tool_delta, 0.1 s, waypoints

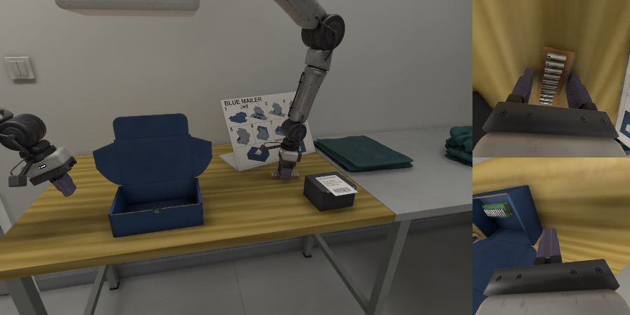R -444 350 603, 33 94 8, -92 34 -21, 0. L 181 462 912, -14 99 1, 2 0 100, 59. Base. Camera 480, 0 40 92, 100 1 0

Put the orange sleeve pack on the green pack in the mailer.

R500499500500500500501 L500500500500500500499 B500500500
